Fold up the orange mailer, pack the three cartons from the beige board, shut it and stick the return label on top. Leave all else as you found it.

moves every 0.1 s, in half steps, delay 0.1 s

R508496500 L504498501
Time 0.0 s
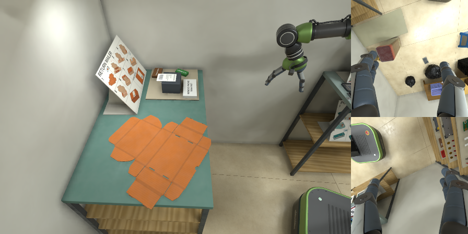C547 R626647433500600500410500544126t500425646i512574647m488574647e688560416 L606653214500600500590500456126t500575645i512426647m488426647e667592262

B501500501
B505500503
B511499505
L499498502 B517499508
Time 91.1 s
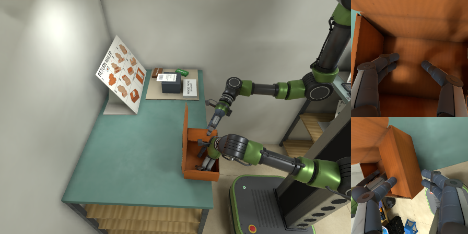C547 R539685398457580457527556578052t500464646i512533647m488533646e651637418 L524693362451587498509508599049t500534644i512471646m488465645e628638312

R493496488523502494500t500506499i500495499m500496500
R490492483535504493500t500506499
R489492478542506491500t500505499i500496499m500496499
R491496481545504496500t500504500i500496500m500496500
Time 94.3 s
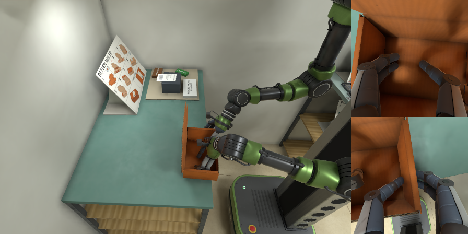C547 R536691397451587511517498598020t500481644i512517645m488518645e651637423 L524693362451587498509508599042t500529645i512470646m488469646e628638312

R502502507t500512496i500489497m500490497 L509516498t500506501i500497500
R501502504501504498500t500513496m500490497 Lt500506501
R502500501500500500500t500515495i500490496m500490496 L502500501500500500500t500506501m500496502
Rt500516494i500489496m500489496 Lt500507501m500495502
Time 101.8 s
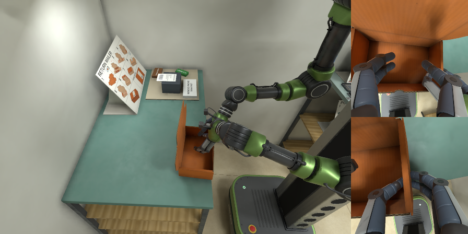C547 R534691400452587507518502598004t500488644i512508644m488509644e650637422 L525674374451586515515491598058t500537646i512462647m488462647e628638312

L515480446470486496500
L509488467482492497500
hold
hold
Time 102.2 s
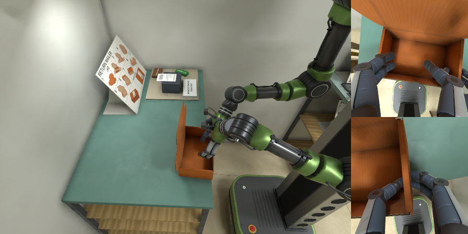C547 R534691400452587507518502598004t500488644i512508644m488509644e650637422 L527671365452588498508506599060t500539646i512462647m488462647e628638312

hold
L502500501
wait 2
R504500499
R506500500
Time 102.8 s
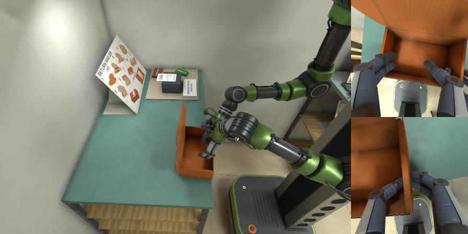C547 R534691400452587507518502598004t500488644i512508644m488509644e650637422 L527671365452588498508507599060t500539646i512462647m488462647e628638312

hold
hold
hold
hold
B501495502
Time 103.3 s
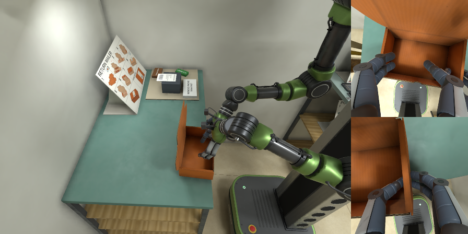C547 R534691400452587507518502598004t500488644i512509644m488509644e650637422 L527671365452588498508507599060t500539646i512462647m488462647e628638312

B503486506
B505474512
B506463516
B508454520
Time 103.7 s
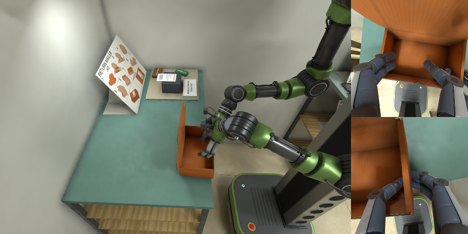C547 R533691403452587506516502599004t500488644i512508644m488509644e647637431 L526671368452588497506506600060t500539646i512462647m488462647e629638321

B510447523
R501498502 B511441526
B512438527
B512437528
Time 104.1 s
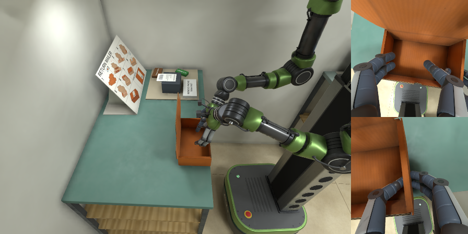C547 R527691419451587502509502600004t500488644i512508644m488509644e639637455 L523671384453588493499507600060t500539646i512462647m488462647e628638344

B512438528
B511440527
B511445524
B509451521
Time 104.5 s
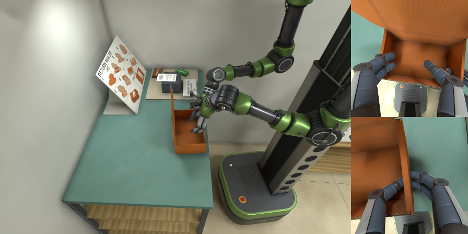C547 R519691435451587498501502600004t500488644i512508644m488509644e628637480 L517671400454588489490507599060t500539646i512462647m488462647e626638368

B507460518
B505470514
B504481509
B502491504
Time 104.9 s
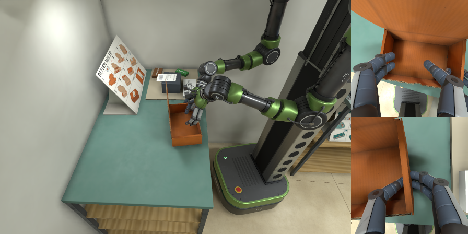C547 R513691445452587496496503600004t500488644i512508644m488509644e621637493 L513671410454588487486507599060t500539646i512462647m488462647e625638380

hold
hold
hold
hold
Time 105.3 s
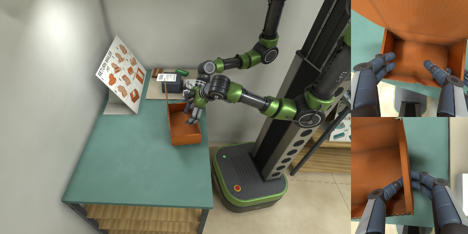C547 R513691444451587496495502600004t500488644i512508644m488509644e621637493 L513671409454588487485507599060t500539646i512462647m488462647e624638381

hold
hold
hold
hold
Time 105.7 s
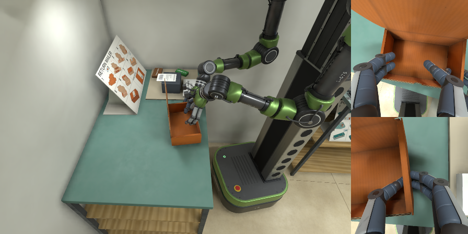C547 R513691445452587496496502600004t500488644i512508644m488509644e621637493 L513671410454588487485507599060t500539646i512462647m488462647e624638381

hold
R502502499 L492534498500502500500
R502506501t500510496i500493497m500493497 L482570499500504500500
Rt500504499i500498499m500497499 L475598499500506500500
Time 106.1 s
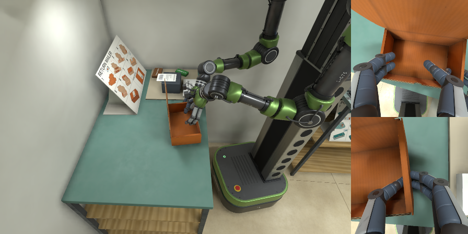C547 R513691445452587496496502600004t500488644i512508644m488509644e621637493 L513674409454588487486507599060t500539646i512462647m488462647e624638381

Rt500499500i500501500m500501500 L473604499499506502500
Rt500498500i500502500m500502500 L480590498499506502500
Rt500497500i500503500m500503500 L485570500
Rt500496500i500504500m500504500 L494550500
